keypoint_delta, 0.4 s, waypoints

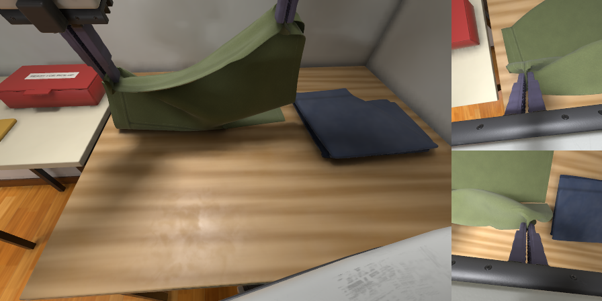R 98 98 379, 0 100 7, 100 0 6, 4. L -229 196 363, -2 94 33, 100 1 4, 6. Base. Head -16 50. Camera 1160, 0 77 64, 100 0 0

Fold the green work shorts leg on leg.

R499511512504500508495500507 L500507509504500502496500500 B500500500
